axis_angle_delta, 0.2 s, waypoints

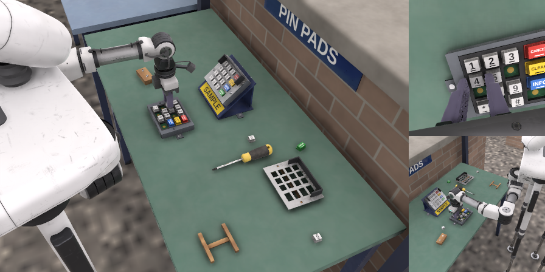R 620 268 44, 1 -1 -100, -26 -96 1, 24. Base. Camera 107 -564 913, 43 53 -73, 78 -62 1

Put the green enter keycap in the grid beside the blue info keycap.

position: 0.0 0.0 0.4; gripper: 3.2
base: 0.0 0.0 0.0
